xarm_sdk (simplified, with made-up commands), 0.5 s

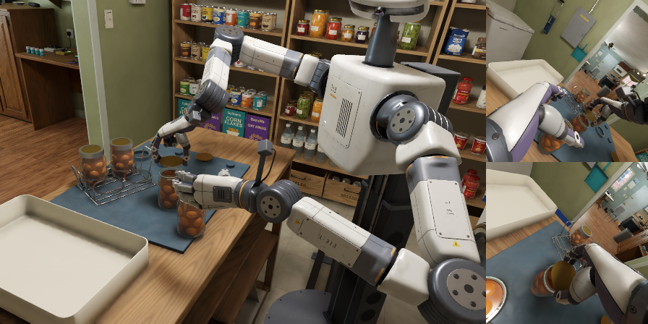R 570 -101 166, 1 -1 -100, 93 -36 1, 64, tips 15 7 124, 24 87 126, 6 86 125, -10 41 64, -21 39 57. L 510 102 227, 10 -96 -26, -99 -11 0, 95, tips 15 9 124, 21 -101 126, 4 -102 126, -13 -103 122, -28 -102 104. Base. Camera 612 801 623, -24 -86 -45, -97 23 8
right.set_servo_cartesian([570.1, -100.9, 165.8, 179.2, 0.2, 68.9])
right.set_gripper_position(570)
right.move_thumb(14.8, 6.9, 124.4)
right.move_index(23.7, 86.5, 125.5)
right.move_middle(6.3, 86.2, 125.2)
right.move_ring(-9.6, 40.7, 63.8)
right.move_little(-21.0, 39.5, 57.5)
left.set_servo_cartesian([510.5, 101.9, 227.2, 179.4, -75.0, -83.2])
left.set_gripper_position(846)
left.move_thumb(15.1, 8.8, 124.1)
left.move_index(21.4, -101.1, 125.8)
left.move_middle(3.8, -102.3, 125.7)
left.move_ring(-12.9, -102.9, 121.7)
left.move_little(-27.6, -101.5, 103.9)
base.move(0.0, 0.0, 0.0)

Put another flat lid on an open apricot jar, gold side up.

right.set_servo_cartesian([570.5, -99.9, 139.3, 179.2, -0.1, 68.8])
right.set_gripper_position(546)
right.move_thumb(14.9, 8.4, 124.5)
right.move_index(23.7, 86.1, 125.5)
right.move_middle(6.3, 85.3, 125.1)
right.move_ring(-9.7, 40.8, 63.8)
right.move_little(-20.7, 39.5, 57.3)
left.set_servo_cartesian([510.8, 101.9, 227.1, 179.4, -75.0, -83.1])
left.set_gripper_position(843)
left.move_thumb(15.1, 8.3, 124.3)
left.move_index(21.4, -102.6, 125.6)
left.move_middle(3.8, -102.5, 125.7)
left.move_ring(-12.9, -103.0, 121.7)
left.move_little(-28.4, -102.2, 104.0)
base.move(0.0, 0.1, 0.0)
